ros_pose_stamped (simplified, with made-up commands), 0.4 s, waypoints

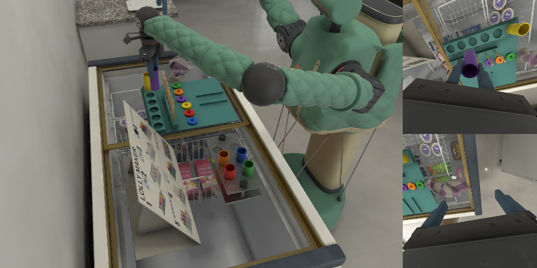R 631 -555 273, 0 0 -100, 0 -100 0, 110. L 781 -95 214, 0 0 -100, -57 -82 0, 33. Base. Camera 967 1026 906, -24 -70 -67, -95 32 0
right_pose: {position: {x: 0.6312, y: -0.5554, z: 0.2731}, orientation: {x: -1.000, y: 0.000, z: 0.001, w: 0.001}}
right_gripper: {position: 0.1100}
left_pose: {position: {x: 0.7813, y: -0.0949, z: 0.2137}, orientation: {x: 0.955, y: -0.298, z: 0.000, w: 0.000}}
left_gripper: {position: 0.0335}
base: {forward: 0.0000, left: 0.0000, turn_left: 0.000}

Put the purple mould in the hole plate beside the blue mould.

right_pose: {position: {x: 0.6314, y: -0.5544, z: 0.2735}, orientation: {x: -1.000, y: 0.000, z: 0.001, w: 0.000}}
left_pose: {position: {x: 0.7329, y: -0.0203, z: 0.2525}, orientation: {x: 0.955, y: -0.298, z: -0.001, w: -0.002}}
left_gripper: {position: 0.0002}
base: {forward: 0.0000, left: -0.0006, turn_left: 0.000}
